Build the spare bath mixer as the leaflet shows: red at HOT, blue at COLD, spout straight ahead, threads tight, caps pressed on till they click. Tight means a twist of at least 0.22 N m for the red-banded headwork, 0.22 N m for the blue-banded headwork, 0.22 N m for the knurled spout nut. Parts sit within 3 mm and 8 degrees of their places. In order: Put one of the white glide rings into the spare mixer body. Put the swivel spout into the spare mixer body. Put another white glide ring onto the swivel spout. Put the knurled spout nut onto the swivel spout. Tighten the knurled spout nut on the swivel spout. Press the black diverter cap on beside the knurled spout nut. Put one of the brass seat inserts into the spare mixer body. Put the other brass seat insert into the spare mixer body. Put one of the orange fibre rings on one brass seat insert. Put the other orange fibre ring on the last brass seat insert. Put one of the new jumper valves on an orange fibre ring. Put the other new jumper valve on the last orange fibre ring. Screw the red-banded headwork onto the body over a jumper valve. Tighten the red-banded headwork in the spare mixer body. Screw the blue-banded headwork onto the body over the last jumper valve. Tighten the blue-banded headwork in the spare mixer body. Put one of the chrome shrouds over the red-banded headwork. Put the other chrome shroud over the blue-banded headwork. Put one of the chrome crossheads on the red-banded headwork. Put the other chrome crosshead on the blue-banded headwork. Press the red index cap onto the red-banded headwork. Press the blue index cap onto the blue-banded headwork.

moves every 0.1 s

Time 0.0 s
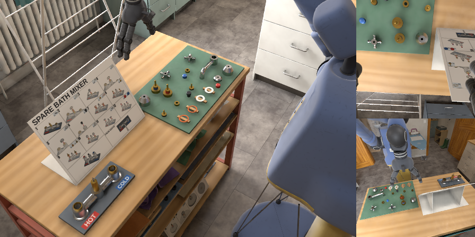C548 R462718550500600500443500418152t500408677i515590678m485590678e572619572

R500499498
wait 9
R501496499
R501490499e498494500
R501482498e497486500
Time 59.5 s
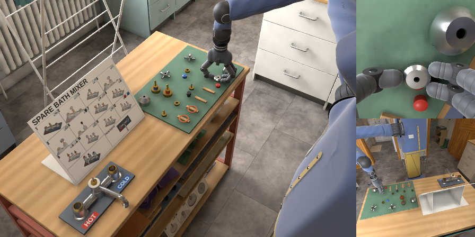C548 R547794579500600500596500472031t500472658i515525660m485525660e648671579

Rt500497500i500501500m500495500
Rt500502499i500498499m500498499
Rt500510496i500493497m500494497
Rt500514494i500490495m500491495
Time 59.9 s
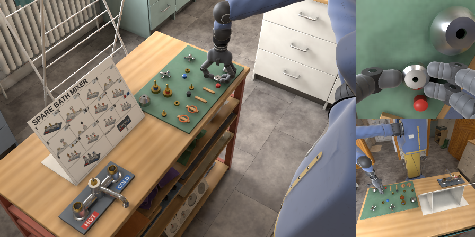C548 R547794579500600500596500472028t500472658i515523659m485522660e648671579

Rt500510496i500492497m500493496
R500496499t500510496i500491496m500491496
R498487497
R495477491500499500500t500512495i500489495m500489495
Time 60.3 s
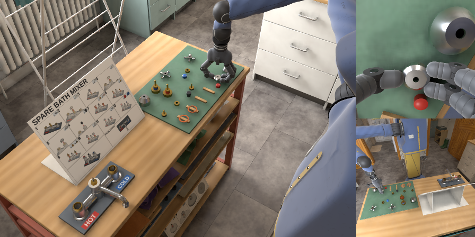C548 R546792579500600499596500472027t500473658i515523659m485523660e648670579

R484471477501496500500t500513495i500488495m500488495e485486499
R473471463501492500500e472482499
R464474452500486500500t500514494i500486494m500486494e458479497
R461478448500480499500t500516492i500485493m500485492e453480496
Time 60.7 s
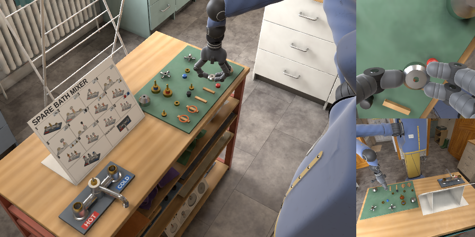C548 R536781566500600500599500484027t500474658i515523660m485523660e638663579

R461480447500477500500t500517492i500484493m500484492e452481494
R461481448499476500500i500484492e450483492
R462483447499476500500e450483490
R461484446499476500500e447484487
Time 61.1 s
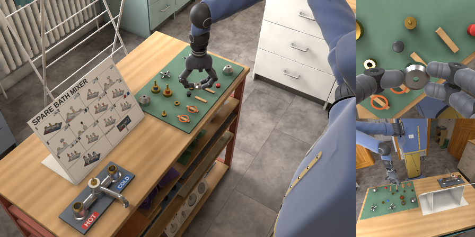C548 R519774544500600501598500518027t500474658i515523660m485522660e616654575

R461485446499476500500e448485485
R460485447499476500500e447486482
R461486447499477501500e448486479
R460486446499477501500
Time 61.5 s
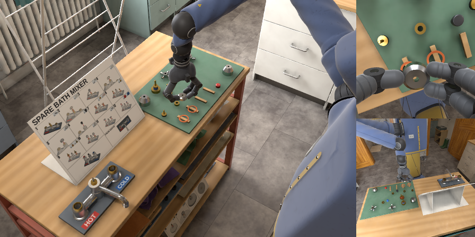C548 R502769522501600500586499551027t500474658i515523660m485522660e593647567

R461487446500476501500
R460488446500476500500e447489471
R460488446499476500500e449489468
R460488446499476501500e451490466
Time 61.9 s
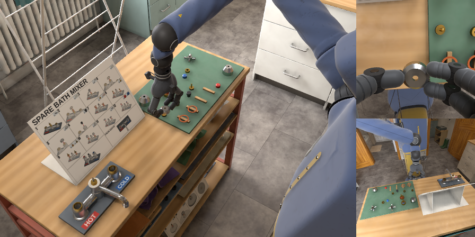C548 R485764500501600500563499577026t500474658i515523660m485522660e570641555

R461489446499476501500e453493465
R461490446500477501500e454493462
R460491445500477501500e454493458
R460491446500477501500e457494457
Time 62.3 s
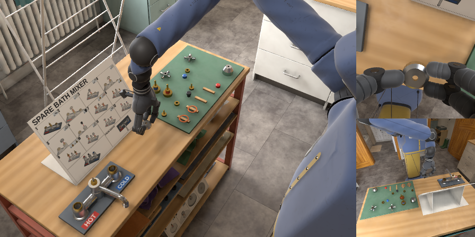C548 R468760478500600501533499594026t500474659i515523660m485522660e549636538

R460491445499476500500e458495454
R460493446499476500500e460497452
R460494446500476501500e461498449
R460496446500477501500e464499448
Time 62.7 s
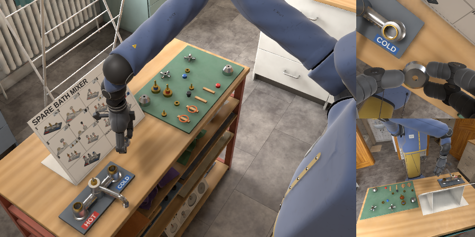C548 R450758455501600500499500600026t500474659i515523660m485522660e532634517

R460499446500477501500e465501445
R460502446500478501500
R463508449500483501500
R467513455500489501500
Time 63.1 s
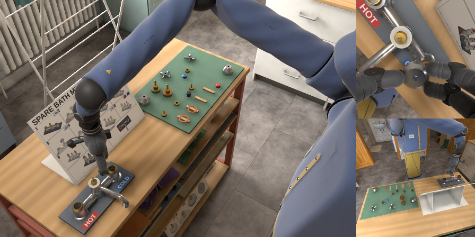C548 R433759433501600500469500595026t500474659i515523660m485522660e517635493

R479518470499494501500
R490519485
R498512497
R501503500500501502500
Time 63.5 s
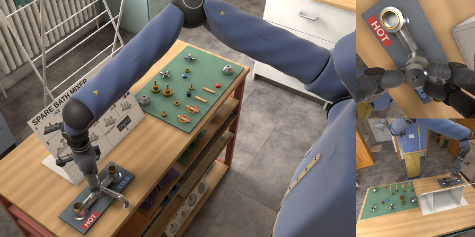C548 R427767425501600500463501593026t500474659i515523660m485522660e511641484

hold
hold
hold
R500499499
hold
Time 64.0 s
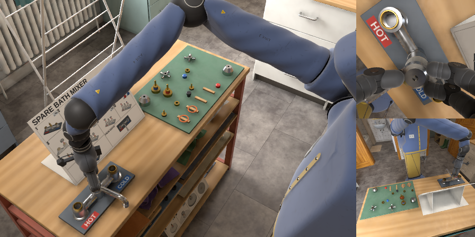C548 R427767425500600500464500593026t500474659i515523660m485522660e512641485

R501500500
hold
hold
hold
R500499499499500500500
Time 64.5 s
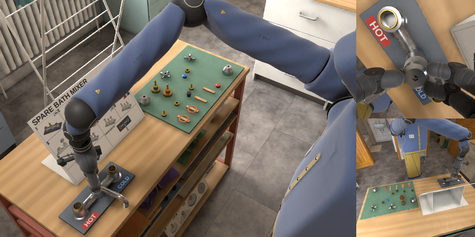C548 R427767425500600500464500593026t500474659i515523660m485522660e512641485

R500499500497500500500
R501500501497500500500
R501502501498500500500
R501503500
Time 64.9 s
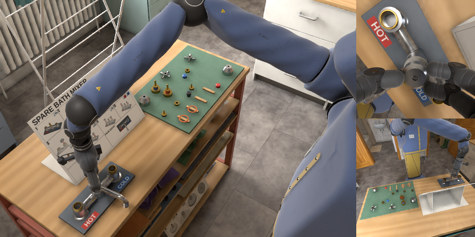C548 R427768426500600496464503593026t500474659i515523660m485522660e512642488

R500503499
R500503499
R501503499
R501503499
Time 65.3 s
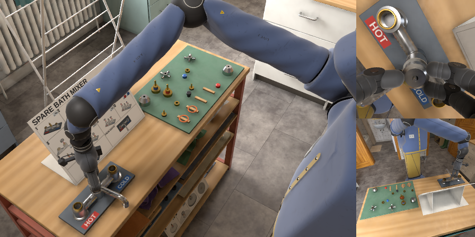C548 R427770426500600496464504593026t500474659i515522660m485522660e512643489

R501502499
R501498499
hold
hold
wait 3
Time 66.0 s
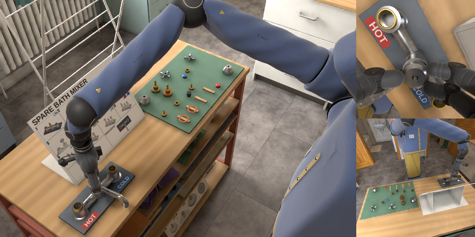C548 R427770426500600496464504593026t500473659i515522660m485522660e512644489

R501499499500505500500
R501499499500512500500
R501499499500522500500
R501499499500531500500
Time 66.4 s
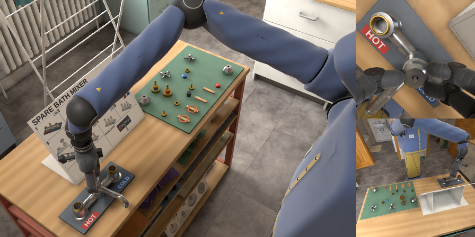C548 R427770426499600496486504599026t500473659i515522660m485522660e512646490

R501499499500540500500
R501499499501547500500
R501499499501550500500
R501499499500551500500
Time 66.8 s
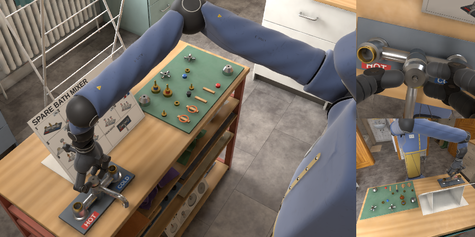C548 R427770426496600498551504586026t500473659i515522660m485522660e511653494

R501499499500551500500
R500499499500551499500
R500499499500551499500
R500499499501551500500e495515496
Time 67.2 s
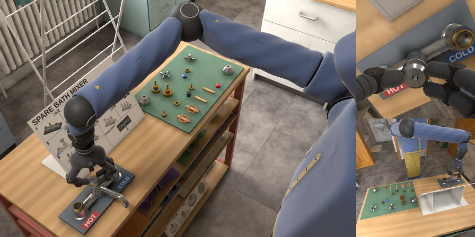C548 R427770426496600500596504528026t500473659i515522660m485522660e510661496

R500499499501551500500
R500499499500551500500
R500499499500550500500
R500499499500550500500e496507493
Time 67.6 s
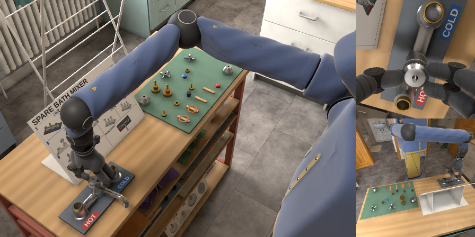C548 R427770426497600503590504456026t500473659i515522660m485522660e508667495

R500499499500548500500i500484491e497496491
R501499500500546500500
R501499500500544499500e496503492
R501499500500545499500e497497491
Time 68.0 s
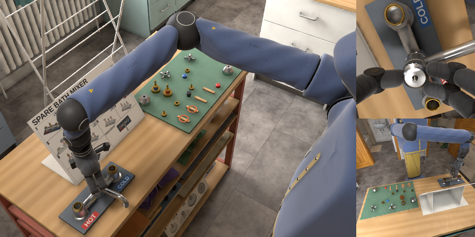C548 R427770426500600504543503410026t500473659i515522660m485522660e507667493

R501499500500546500500
R501499500500548500500e497509497
R501499500500550500500e498507498
R501499500501551500500e498503496
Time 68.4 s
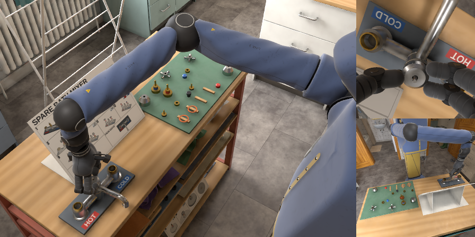C548 R427770426502600503474503403026t500473659i515522660m485522660e507667492

R501499500500550500500e498503497
R501499500500550500500e499503499
R501499500500551500500e500505502
R501499500500551500500e501505504
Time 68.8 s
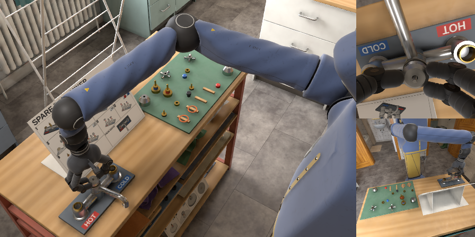C548 R426770426504600501416504446026t500473659i515522660m485522660e507668492

R501499500500550500500e500506503
R501499499500549500500e500507503
R501499499500549500500e501507505
R502499499500548500500e502507507
